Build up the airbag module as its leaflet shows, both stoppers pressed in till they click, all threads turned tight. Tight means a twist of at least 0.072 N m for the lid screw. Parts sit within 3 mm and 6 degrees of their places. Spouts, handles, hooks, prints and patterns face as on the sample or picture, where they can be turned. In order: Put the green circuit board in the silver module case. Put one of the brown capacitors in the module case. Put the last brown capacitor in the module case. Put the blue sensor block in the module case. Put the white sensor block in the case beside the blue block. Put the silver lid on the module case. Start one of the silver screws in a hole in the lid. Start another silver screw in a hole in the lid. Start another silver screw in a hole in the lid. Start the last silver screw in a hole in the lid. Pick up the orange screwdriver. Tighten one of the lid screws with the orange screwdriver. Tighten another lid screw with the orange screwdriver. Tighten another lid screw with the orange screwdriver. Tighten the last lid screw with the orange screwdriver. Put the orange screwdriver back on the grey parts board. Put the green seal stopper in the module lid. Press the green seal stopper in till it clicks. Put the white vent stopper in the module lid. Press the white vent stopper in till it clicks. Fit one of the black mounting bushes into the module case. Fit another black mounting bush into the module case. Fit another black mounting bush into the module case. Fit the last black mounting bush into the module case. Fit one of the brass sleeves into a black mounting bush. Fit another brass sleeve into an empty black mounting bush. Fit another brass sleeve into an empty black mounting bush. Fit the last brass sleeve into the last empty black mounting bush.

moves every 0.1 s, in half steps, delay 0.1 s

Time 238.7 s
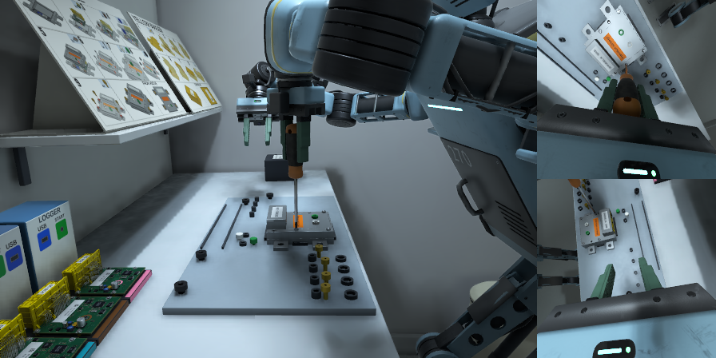C513 R491531489495575434400499507043e559518558 L510532425498600500557501418033e524489349

L497508499497612499500e496520500
L497508499497612499500e495520504
L499508498498612501500e496516506
L499508498498608501500e497512503
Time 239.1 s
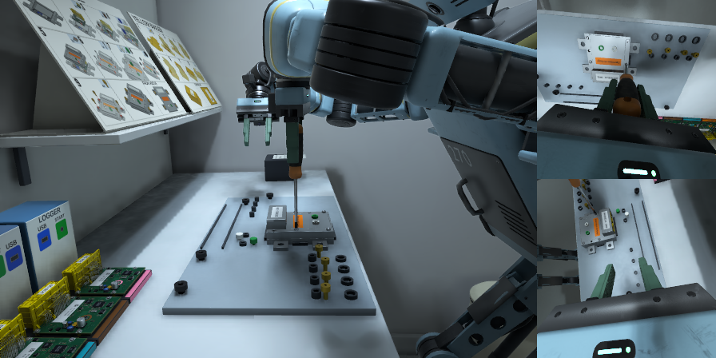C513 R492532489495575434400500507043e559518558 L510532425498600500478500403033e523492349

L499508498498596501500
L497508499498580501500
L497508499498546501500
hold
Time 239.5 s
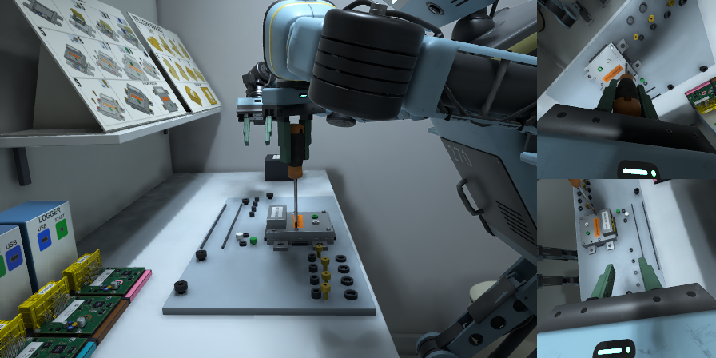C513 R492531489495575434400499507043e559518558 L510532425498600501414499450033e523495350

hold
L499500498498492501500
L499492498498478501500
L499492498498454501500
